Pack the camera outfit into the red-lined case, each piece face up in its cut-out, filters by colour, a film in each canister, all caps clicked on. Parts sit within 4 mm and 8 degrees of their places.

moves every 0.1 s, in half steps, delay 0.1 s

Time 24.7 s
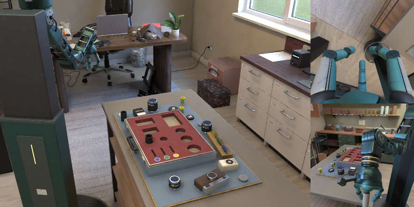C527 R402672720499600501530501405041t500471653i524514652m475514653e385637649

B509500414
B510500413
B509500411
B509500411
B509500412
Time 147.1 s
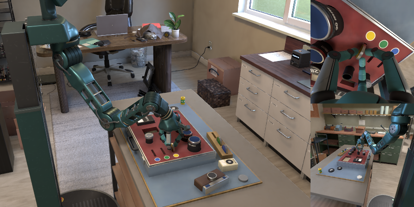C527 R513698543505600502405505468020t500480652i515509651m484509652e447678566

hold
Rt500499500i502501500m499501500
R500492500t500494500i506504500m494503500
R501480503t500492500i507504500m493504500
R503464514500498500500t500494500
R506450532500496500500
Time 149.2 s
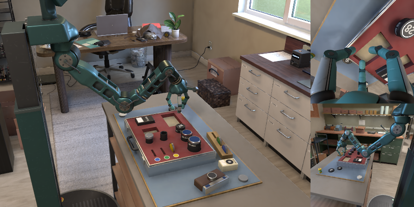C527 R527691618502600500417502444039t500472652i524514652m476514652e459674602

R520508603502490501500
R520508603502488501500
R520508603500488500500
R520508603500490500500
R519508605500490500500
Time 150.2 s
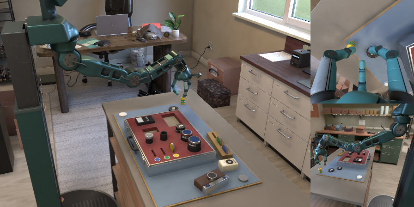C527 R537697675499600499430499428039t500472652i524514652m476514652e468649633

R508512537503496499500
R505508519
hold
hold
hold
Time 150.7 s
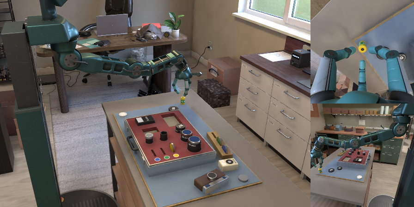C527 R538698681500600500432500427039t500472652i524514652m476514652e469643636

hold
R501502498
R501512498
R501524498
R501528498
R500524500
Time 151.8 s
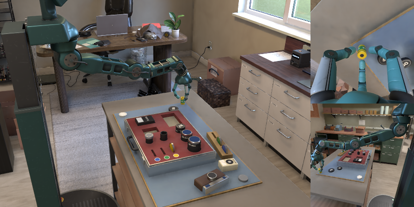C527 R539706681501600500432500427039t500472652i524514652m476514652e469644636

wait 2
Rt500505500i496498500m504498500
Rm508495500
Rm504498500
Rt500505500i496498500m504498500
Ri496498500m503498500
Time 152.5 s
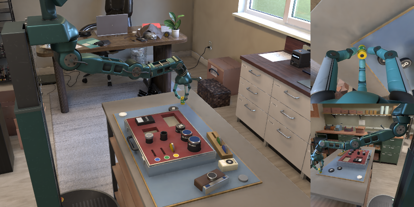C527 R539706681501600500432500427029t500477652i521512652m481511652e468644636

Ri496498500
Rt500503499i496498499m505497499
Rm504498498
Rt500504499i497498499m505497498
hold
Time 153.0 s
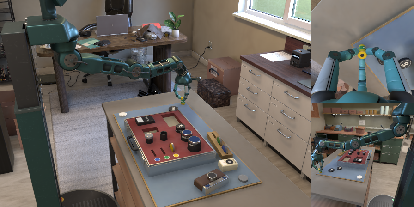C527 R539706681501600500432500427022t500480652i517510652m483510653e468644636

hold
R498496499i497498498
R500484500e500482500
R500468500e502460501
R500452500e502450501
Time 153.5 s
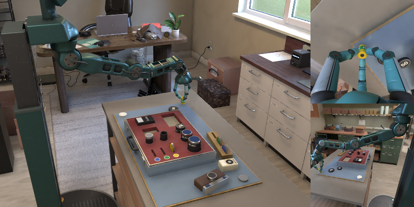C527 R539705680501600500431500427022t500481653i517510652m483510652e468644636

R498446499e500456500
R500444500e500456500
R498452499e500456500
R500458500e500456500
R500466500e502454501
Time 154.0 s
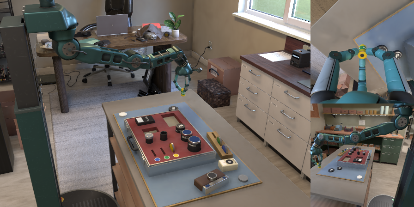C527 R539690680501600500431500427022t500481653i517510652m483510652e468629636

R499478502e502464501
Re502486501
R500500500
hold
hold
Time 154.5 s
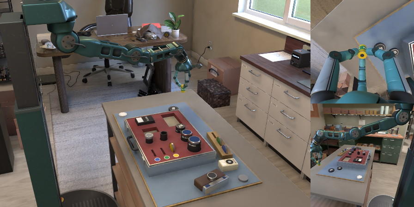C527 R539686681501600500432500427022t500481653i517510652m483510652e468624636

hold
R496490491
R493484477500502500500
R485480451500506500500
R480478429499510502500
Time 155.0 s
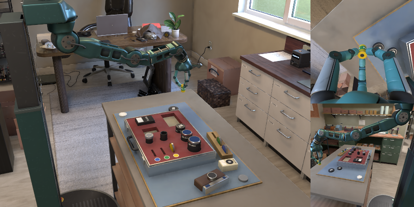C527 R538685678501600500431500428022t500481653i517510652m483510652e467629634

R473482409499512502500t500504498i498498499
R469488397502512501500i497497499m505497498
R466494393499514502500t500505498i497497499
R467496392499514502500i497497499m505496497
R469498393499514502500i497497498
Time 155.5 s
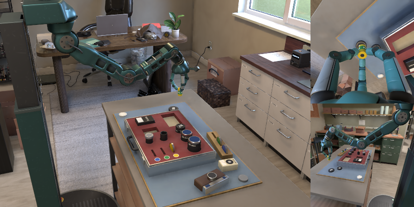C527 R530680652501600500423501436021t500481652i517510652m484510652e458651618

R469498393499512502500
R468498394499512502500
R469498393499514502500
R469498393499514502500i497497499
R468496394499514502500
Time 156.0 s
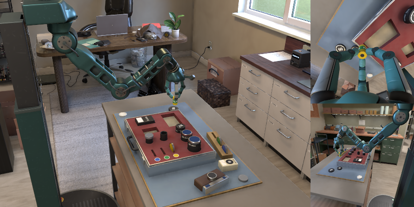C527 R522680623501600500416501446021t500481652i517510652m484509652e452661604

R468498394499514502500
R468498394499512502500
R469498393499512502500i497497498
R470498395499514502500i497497498
R470498395500514500500i497497498m505497498
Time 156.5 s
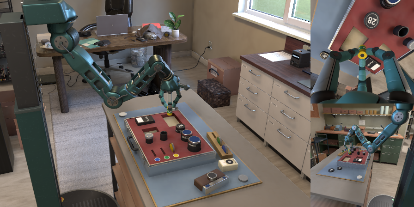C527 R513679593500600500410500457021t500481652i517510652m484509652e446664590

R469500397500512500500i497497499
R471504405499512502500i497497499
R476506420499510502500i497497499
R485508444497508501500i497497499
R490508466i497497499
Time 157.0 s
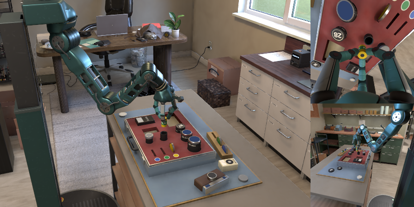C527 R506680570500600500406500467021t500481652i517510652m484509652e443665581

R495506485500502500500i497496498
Ri497496498
Ri497496498
Ri497497499
Rt500504498i498497499m504497498
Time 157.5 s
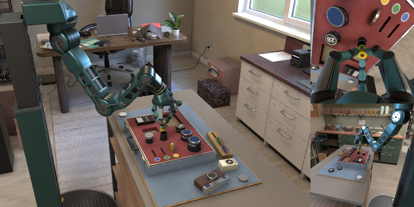C527 R505681566500600500405500469021t500481652i517510652m484510652e441666580

Ri498498499
Ri498497499m504498499
Ri498497499
Rt500503499i498497499
hold
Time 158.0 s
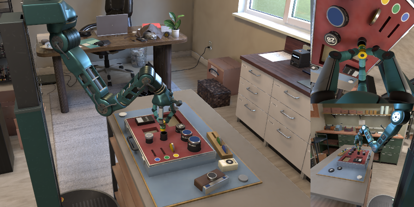C527 R505681566500600500405500469022t500481652i517510652m483510653e441666580

hold
R502502501498500499500
R504506500497500501500
R505510499497500501500
R505510499
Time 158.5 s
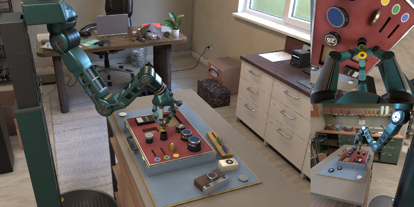C527 R505682566500600499405500469022t500481652i517510652m483510653e441666580

R503508499i498497499
R502506501i498497499
R500508500i498497499
R500512500i498497499m504498498
R500516500i498497499
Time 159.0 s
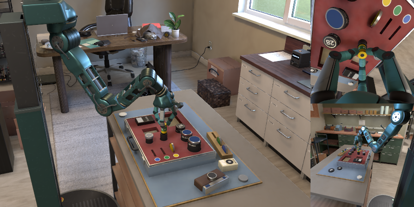C527 R506684565500600498405500469022t500481652i517510652m483510653e441667580

R500520500i498497498
R499524502i498497498
R499524502i498497498
R500522500i498497499
R500520500i498497499
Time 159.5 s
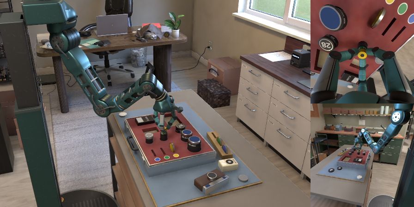C527 R506690566500600498405500469022t500481652i517510652m483510652e438668582

R500512500i498497499
R500504500i498497499
Ri498497499
Ri498497499
Ri498497499
Ri497497499
Ri498498499m503498499
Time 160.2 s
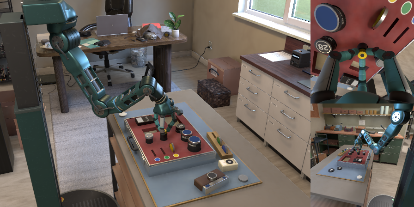C527 R506692565500600498405500469022t500481652i517510652m483510652e437669582

Rt500501500i499499500m501499500
Rt500499500i501500500m499500500
Rt500498500i501501500m499501500
Rt500498500i502501500m498501500
Rt500497500i503502500m498501500
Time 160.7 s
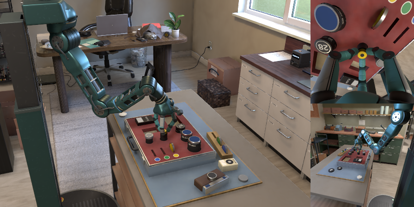C527 R506692565500600498405500469024t500480653i518510652m482510653e437669582

Rt500497500m497502500
hold
hold
hold
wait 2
R500494507500496500500t500495500i505503500m496503500
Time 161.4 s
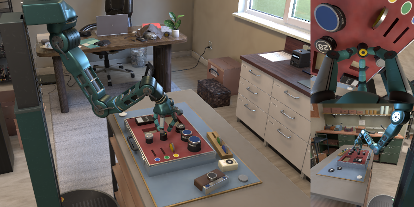C527 R506692565500600498405500469031t500476653i521512652m479512653e437669582

R501486517500490500500t500489500i510506500m491505500
R504480533500482500500t500484500i514508500m486508500
R503480546500476500500
R504482556500470500500
R507488562500464500500
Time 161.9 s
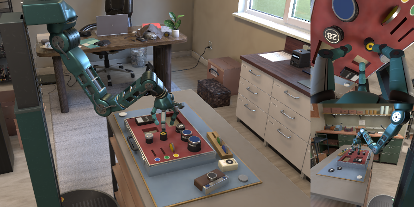C527 R507688575501600498412500452063t500460653i534520652m466520653e439668584

R507492565502462501500
R506494564501464503500
R506496564500464500500
R506498564502464501500
R506498564502464501500
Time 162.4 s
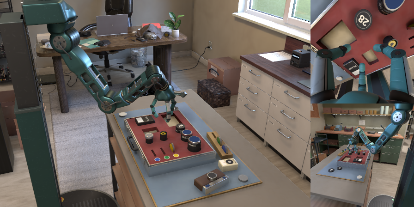C527 R508687591501600498431499427065t500459653i535520652m465520653e442667588

R506496564502464501500
R506496564502464501500
R506498564500464500500
R506498564500464500500
R505498566502464501500
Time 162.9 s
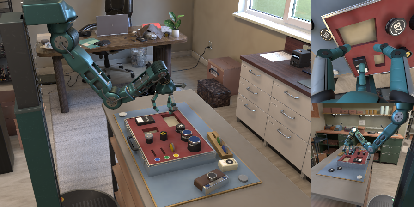C527 R510686610500600498463499407065t500459653i535520652m465520653e448664596

R506498564502464501500
R506498564503464499500
R506500564502464501500
R506504564500464500500
R506514564500464500500
